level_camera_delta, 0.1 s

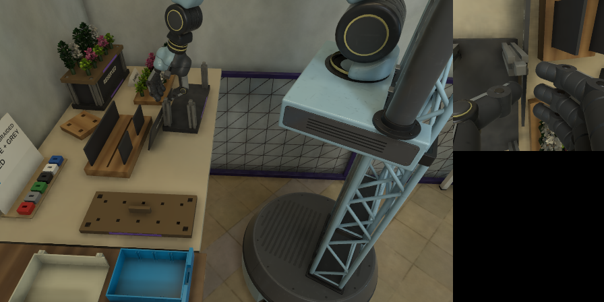R -210 589 884, -33 94 4, -93 -33 13, 14, tips 0 -20 175, 30 17 177, 0 17 178, -30 18 178. Base. Camera 1521, 0 70 71, 100 0 0

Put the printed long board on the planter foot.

R497523501500500500502t500499501i500500501m500499501r500499501 B500500500
